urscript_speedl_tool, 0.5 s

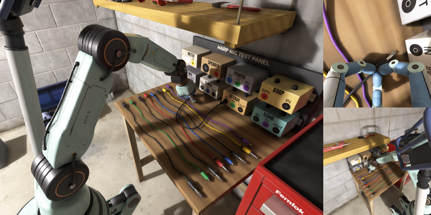R 127 529 784, 36 86 36, 92 -26 -30, 8, tips 0 -12 132, 11 7 129, -9 6 131. Base. Camera 535, -3 60 80, 100 6 0

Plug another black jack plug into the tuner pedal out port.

speedl(in_tool([-0.021, 0.058, -0.044, -0.35, -0.10, 0.09]), a=5)
rq_move(255)
set_thumb([0.000, 0.002, 0.000])
set_index([-0.003, -0.003, -0.002])
set_middle([0.003, -0.002, 0.000])
set_base([0.000, 0.000, 0.000])
